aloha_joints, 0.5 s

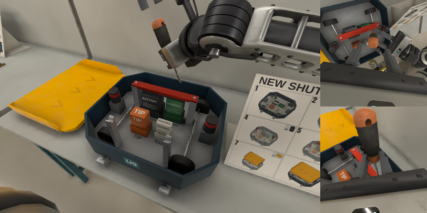R joints 95 12 -85 101 -131 59 37, 498 137 303, 62 56 -55, 77 -55 32, 27. L joints 125 37 -102 64 -47 98 3, 502 194 420, 0 -41 -91, -50 -79 36, 52. Torso joints 461. Base. Head 20 45. Camera 117 28 487, 67 24 -71, 34 -94 0
[2.176, 0.649, -1.780, 1.113, -0.825, 1.714, 0.049, 0.48, 1.652, 0.213, -1.485, 1.763, -2.278, 1.029, 0.644, 0.24, 0.461, 0.000, 0.000, 0.000, 0.349, 0.784]

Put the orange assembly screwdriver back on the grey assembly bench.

[2.193, 0.692, -1.792, 1.170, -0.847, 1.700, 0.093, 0.22, 1.675, 0.216, -1.488, 1.786, -2.240, 1.106, 0.662, 0.09, 0.461, 0.000, 0.000, 0.000, 0.348, 0.784]
